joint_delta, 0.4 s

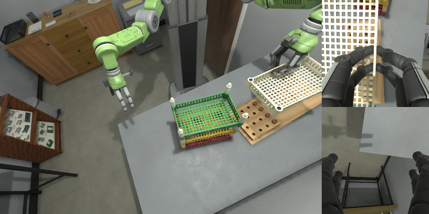R joints 34 -26 88 48 143 114 78, 469 -454 232, 25 -16 -96, 85 51 13, 126, tips 18 -74 147, 18 74 147, -18 74 147, -18 -74 147. L joints 15 -13 97 27 72 -136 57, 532 228 288, 13 -31 -94, -97 -25 -5, 0, tips 18 6 146, 18 -7 147, -18 -7 146, -18 6 145. Torso joints 812. Base. Camera 903 -206 807, -51 -9 -86, 13 97 -18

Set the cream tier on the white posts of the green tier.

R501500500500501500499500i500500500m500500500 L383595501470546434649500t500468478i500545463m500542467r500459467 B500500500
